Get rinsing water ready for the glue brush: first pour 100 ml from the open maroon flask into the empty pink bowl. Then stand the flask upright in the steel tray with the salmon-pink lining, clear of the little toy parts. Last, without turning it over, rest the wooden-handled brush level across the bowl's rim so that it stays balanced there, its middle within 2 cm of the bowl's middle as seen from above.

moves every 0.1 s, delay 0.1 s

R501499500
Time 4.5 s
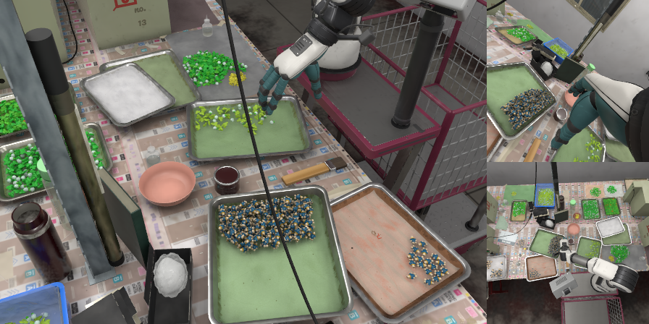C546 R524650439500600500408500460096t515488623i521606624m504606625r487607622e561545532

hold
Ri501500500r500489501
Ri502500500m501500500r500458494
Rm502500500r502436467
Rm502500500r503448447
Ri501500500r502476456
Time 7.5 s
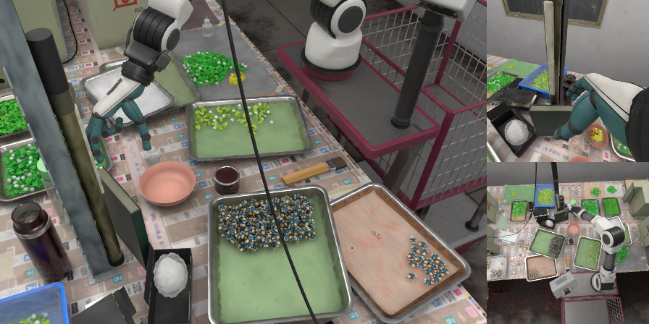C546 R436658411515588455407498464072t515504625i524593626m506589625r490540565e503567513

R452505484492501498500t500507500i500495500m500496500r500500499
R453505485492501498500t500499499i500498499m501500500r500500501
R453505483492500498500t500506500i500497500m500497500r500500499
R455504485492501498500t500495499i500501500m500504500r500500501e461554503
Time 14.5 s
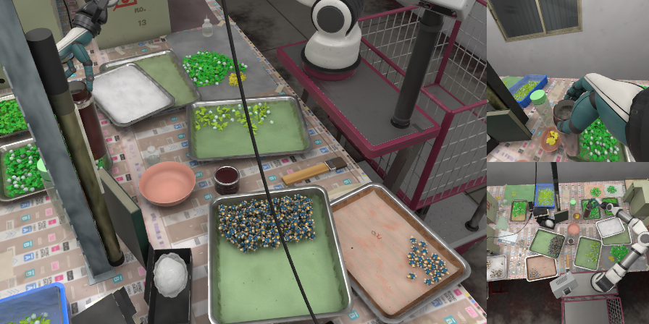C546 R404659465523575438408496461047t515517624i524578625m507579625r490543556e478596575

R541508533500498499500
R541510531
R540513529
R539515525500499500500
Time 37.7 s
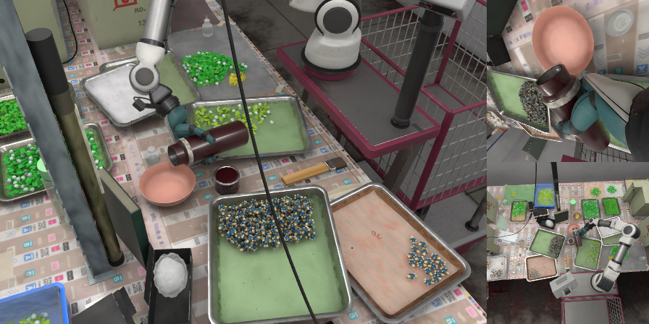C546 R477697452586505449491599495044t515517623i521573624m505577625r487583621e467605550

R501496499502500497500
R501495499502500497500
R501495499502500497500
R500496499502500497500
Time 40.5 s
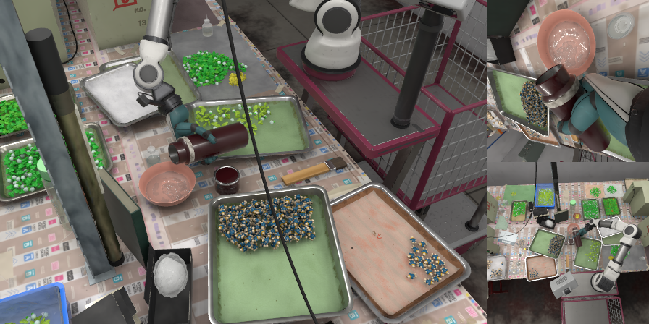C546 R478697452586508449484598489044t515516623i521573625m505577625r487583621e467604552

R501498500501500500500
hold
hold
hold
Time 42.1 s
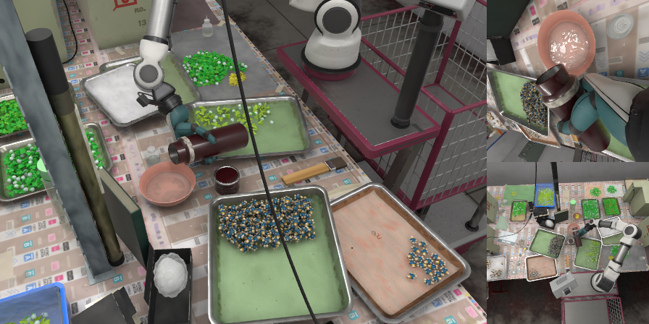C546 R478697452586509449484598489044t515516623i521573625m505577625r487583621e467604552

hold
hold
hold
hold
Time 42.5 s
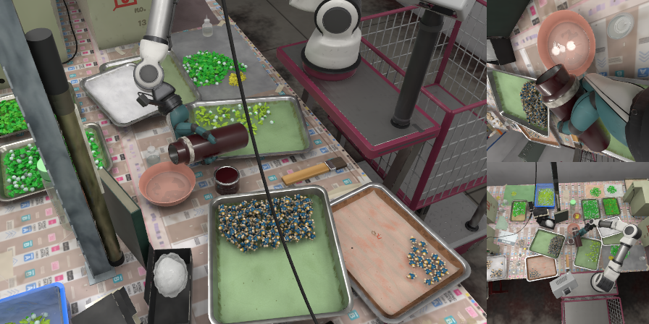C546 R478697452586509449484598489044t515516623i521573625m505577625r487583621e467604552

hold
hold
hold
hold
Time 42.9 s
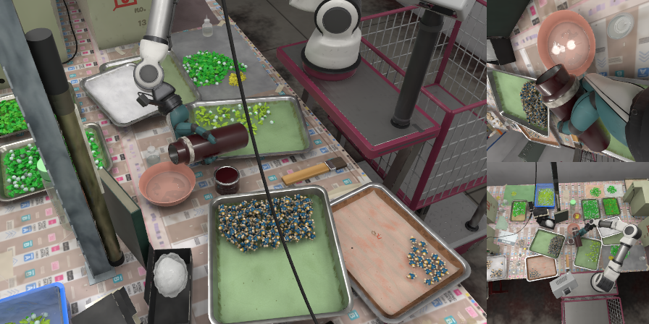C546 R478697452586509449484598489044t515516623i521573625m505577625r487583621e467604552

hold
hold
hold
hold
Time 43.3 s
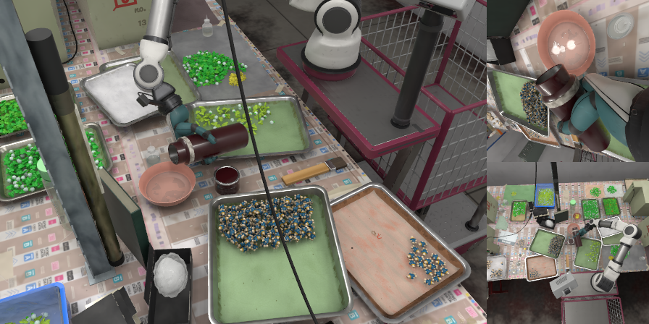C546 R478697452586509449484598489044t515516623i521573625m505577625r487583621e467604552

hold
hold
hold
hold
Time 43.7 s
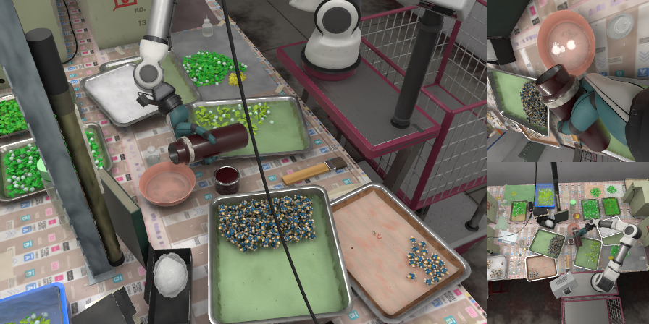C546 R478697452586509449484598489044t515516623i521573625m505577625r487583621e467604552

R501500500501501498500
R501501500503502496500
R501500499503501496500
R501498499503500496500
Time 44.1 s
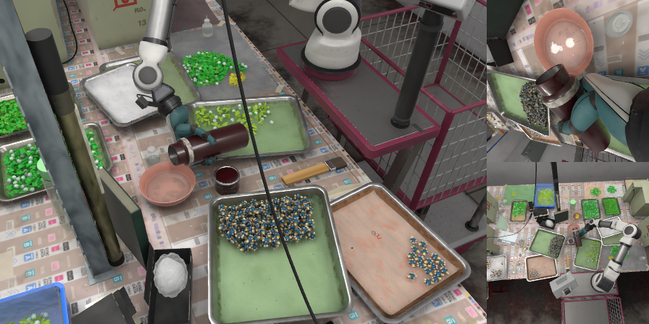C546 R478698453585507448487599492044t515516623i521573625m505577625r487583621e467605552

R501496499503500495500
R500495499504500495500
R500495499504500496500e499502498
R501494499503500496500e499503498
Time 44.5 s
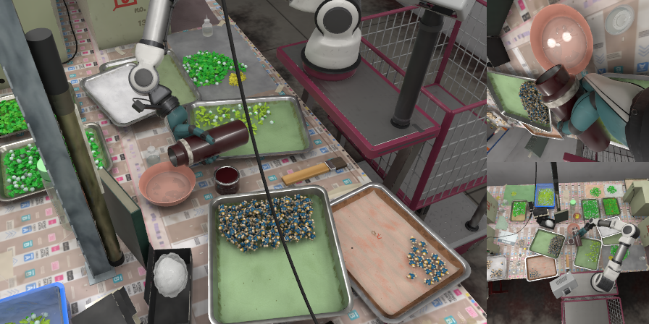C546 R477697452585503448494600496044t515516623i521573625m505577625r487583621e467605550

R500494500503500496500
R500494499503500496500
R501496499502500497500
hold
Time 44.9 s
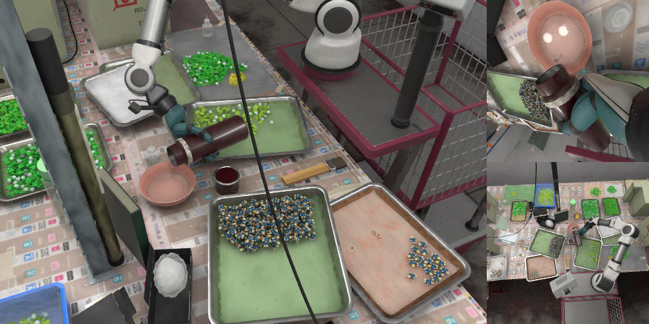C546 R477695452585500448500600500044t516516623i521573625m505577625r487583621e466606549

hold
hold
hold
hold
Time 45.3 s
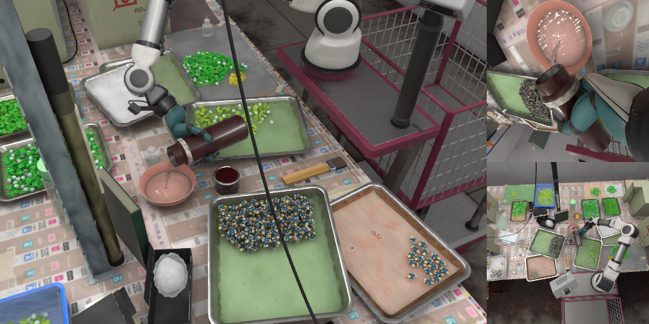C546 R477695452585500448501600500044t516516623i521573625m505577625r487583621e466606548

hold
R501499500500500501500
R502502500498500505500
R503505501495500509500
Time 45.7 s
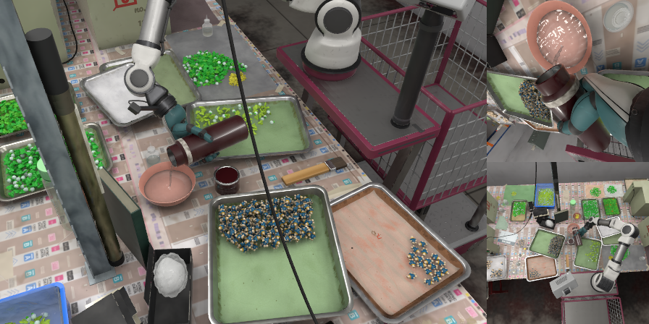C546 R477695452585500448499600499044t516516623i521573625m505577625r487583621e466606548

R503503501493500510500
R502500501494500510500
R502498500497500506500
hold
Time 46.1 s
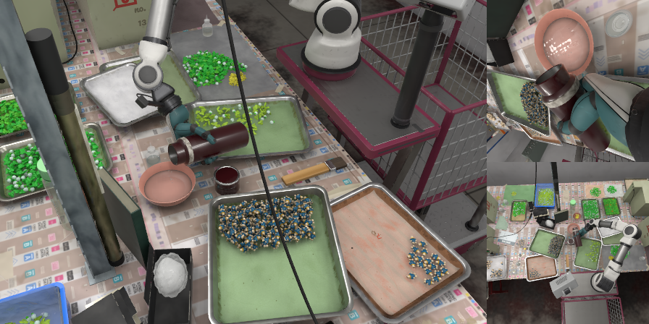C546 R478697453585507448485598490044t516516623i521573625m505577625r487583621e467605552

hold
Ri498479495m500486495r501492499
hold
hold
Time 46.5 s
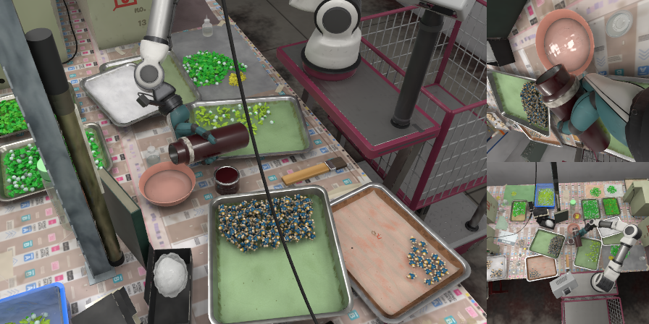C546 R478697453585508448485598490044t516516623i520573624m505577624r488583621e467605553

hold
hold
hold
hold
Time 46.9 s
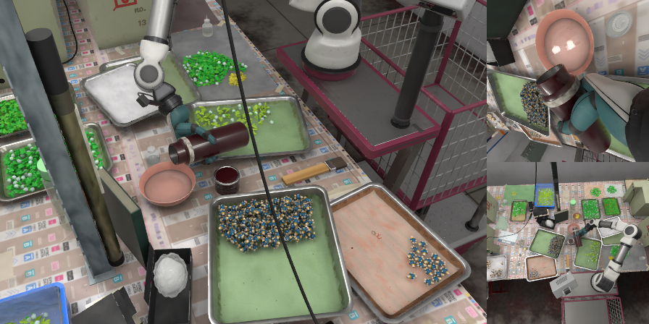C546 R478697453585508448485598490044t516516623i520573624m504577624r488582621e467605553

hold
hold
hold
hold
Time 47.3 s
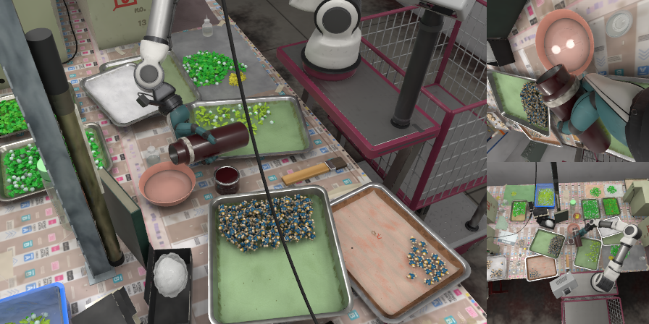C546 R478697453585508448485598490044t516516623i520573624m504577624r488582621e467605553

hold
hold
hold
hold
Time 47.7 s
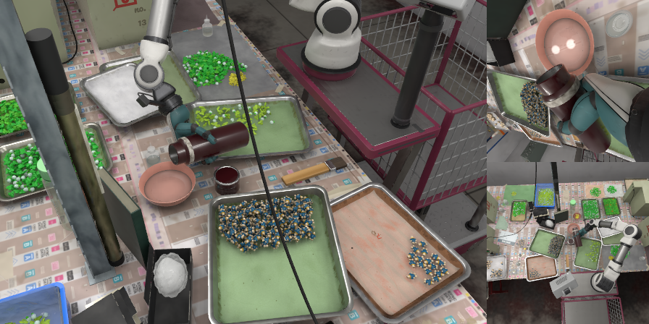C546 R478697453585508448485598490044t516516623i520573624m504577624r488582621e467605553

hold
hold
hold
Rt503535491i501480496
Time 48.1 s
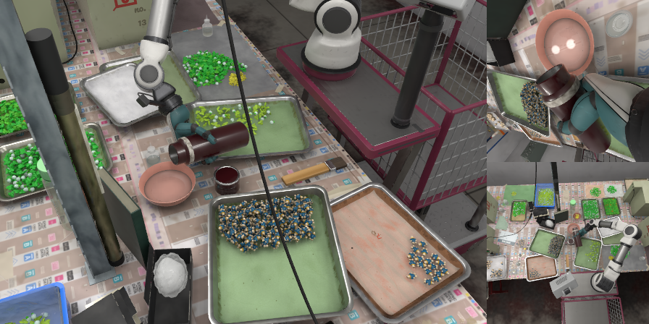C546 R478697453585508448485598490044t516516623i520573624m504577624r488582621e467605553

hold
hold
hold
hold
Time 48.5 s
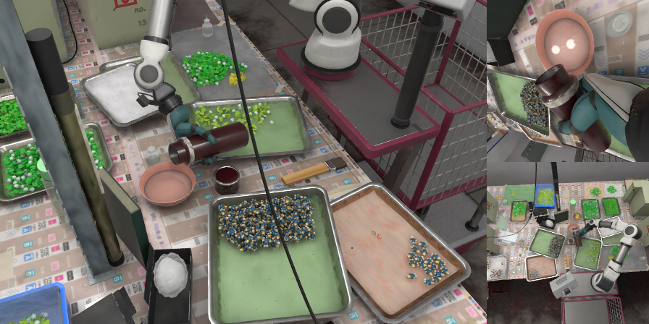C546 R478697453585508448485598490043t515516623i521573624m505577624r488582621e467605553

hold
hold
hold
hold
